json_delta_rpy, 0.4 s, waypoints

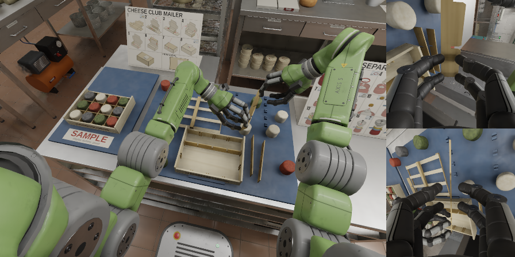R 620 -157 210, 13 48 -87, -22 -84 -50, 24, tips 18 -20 147, 18 20 146, -18 20 146, -18 -20 146. L 510 -83 166, -24 -84 -49, -10 -48 87, 16, tips 18 14 146, 18 -18 147, -18 -19 147, -18 16 147. Base. Head 12 56. Camera 104 14 686, 54 12 -83, 21 -98 0

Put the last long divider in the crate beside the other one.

{"right": {"position": {"x": 0.6, "y": 0.0, "z": -0.7}, "thumb": {"thumb_x": 0.0, "thumb_y": 0.5, "thumb_z": 0.0}, "index": {"index_x": 0.0, "index_y": 0.1, "index_z": 0.0}, "middle": {"middle_x": 0.0, "middle_y": 0.1, "middle_z": -0.1}, "ring": {"ring_x": 0.0, "ring_y": 0.6, "ring_z": -0.1}}, "left": {"position": {"x": 1.4, "y": 0.2, "z": -1.0}, "grip": 0.01, "thumb": {"thumb_x": 0.0, "thumb_y": -7.1, "thumb_z": -2.2}, "index": {"index_x": 0.0, "index_y": 15.8, "index_z": -5.9}, "middle": {"middle_x": 0.0, "middle_y": 14.6, "middle_z": -5.8}, "ring": {"ring_x": 0.0, "ring_y": -16.2, "ring_z": -6.9}}, "base": {"forward": 0.1, "left": 0.1, "turn_left": 0.0}, "head": {"pan": 0.1, "tilt": 0.0}}
